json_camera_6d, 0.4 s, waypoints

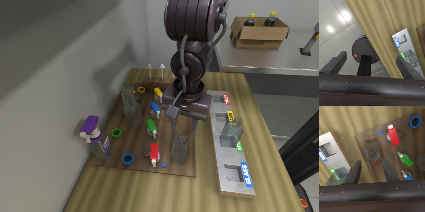R 67 60 454, 2 71 70, -93 -25 28, 46. L 367 83 155, 2 71 70, -74 -46 49, 110. Base. Camera 562, -2 -71 -70
{"right": {"position": [0.067, 0.060, 0.454], "rotation": [-0.374, 0.658, -0.653, -0.927, -0.247, 0.282], "gripper": 0.046}, "left": {"position": [0.367, 0.083, 0.155], "rotation": [-0.671, 0.532, -0.516, -0.741, -0.462, 0.487], "gripper": 0.110}, "base": [0.000, 0.000, 0.000]}

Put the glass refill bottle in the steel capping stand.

{"right": {"position": [0.069, 0.091, 0.487], "rotation": [-0.376, 0.656, -0.654, -0.926, -0.252, 0.280], "gripper": 0.046}, "left": {"position": [0.366, 0.083, 0.156], "rotation": [-0.672, 0.532, -0.516, -0.741, -0.463, 0.487], "gripper": 0.110}, "base": [0.000, 0.000, 0.000]}
